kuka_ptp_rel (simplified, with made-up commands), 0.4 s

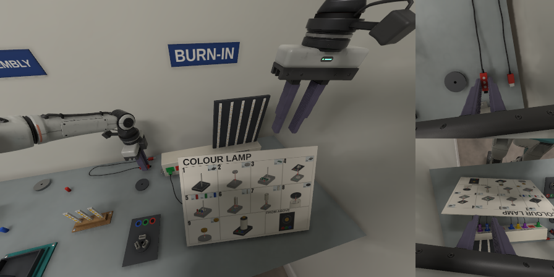R joints 133 39 -110 96 124 -95 53, 429 -190 356, -1 1 -100, -1 100 1, 32. L joints 92 38 -117 71 100 -66 -51, 556 293 35, 1 0 -100, 99 14 1, 16. Torso joints 382. Base. Head 0 41. Camera 154 0 559, 75 0 -66, 0 -100 0

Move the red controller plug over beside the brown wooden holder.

R: PTP_REL {A1 -0.10, A2 0.12, A3 -0.07, A4 0.25, A5 -0.12, A6 0.20, A7 0.06}
L: PTP_REL {A1 4.67, A2 10.56, A3 -2.90, A4 19.60, A5 -5.75, A6 0.78, A7 -7.50}
L: GRIP(0.0)
SET_torso({t1 1.6})
